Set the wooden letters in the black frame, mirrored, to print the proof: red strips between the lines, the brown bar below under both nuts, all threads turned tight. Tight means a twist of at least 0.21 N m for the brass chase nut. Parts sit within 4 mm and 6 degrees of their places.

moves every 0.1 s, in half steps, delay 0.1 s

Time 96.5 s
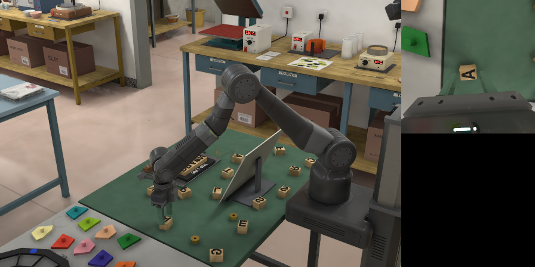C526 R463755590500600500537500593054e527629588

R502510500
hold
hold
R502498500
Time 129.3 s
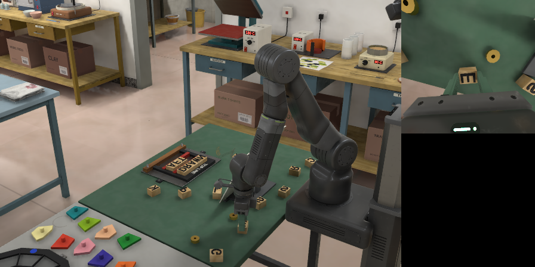C526 R530758584500600500521500598041e552610577

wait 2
R501486502
R501470502
R498448501500498502500
R485434501500496502500
R458446504500490500500
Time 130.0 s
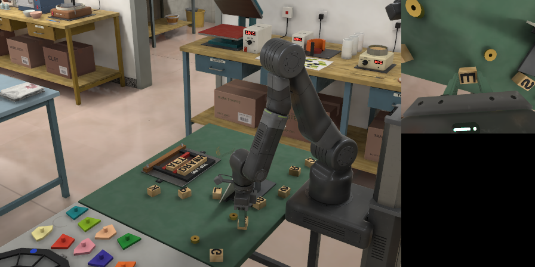C526 R530752584500600500520500598041e558605580

R429472514498484500500
R407492537498478500500
R397498561498474500500
R395498575498472501500
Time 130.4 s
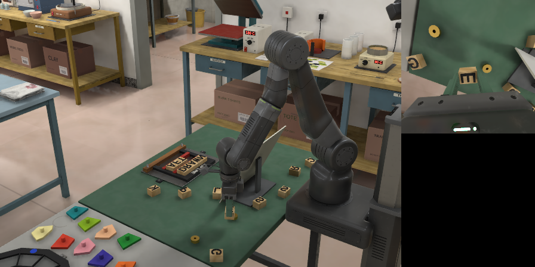C526 R516744587500600499509501600041e558603587

R398498580498470501500
R406500588500470502500
R417500597500470502500
R441498609498470500500
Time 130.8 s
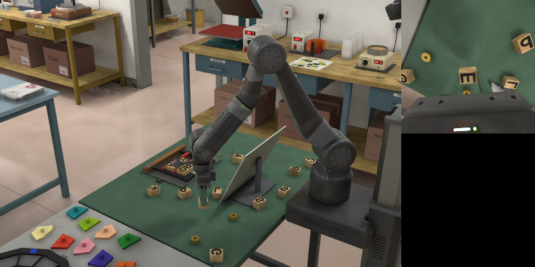C526 R494744604501600497487503599041e546609598

R462498621498470500500
R479498627498470501500
R489498629498470500500
R491498630500470500500
